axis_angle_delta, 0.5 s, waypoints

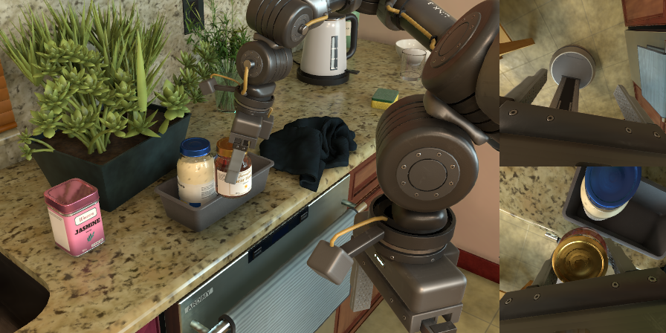R 406 -553 147, 25 -9 -96, -34 -94 0, 68. L 385 -36 227, 0 0 -100, 0 -100 0, 110. Camera 616 277 627, -24 -84 -49, -96 28 0

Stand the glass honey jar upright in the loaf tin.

right position: -3.7 -9.3 0.0; rotation: -0.53 0.66 -0.52 0.6; gripper: 5.8
left position: 0.1 0.1 0.0
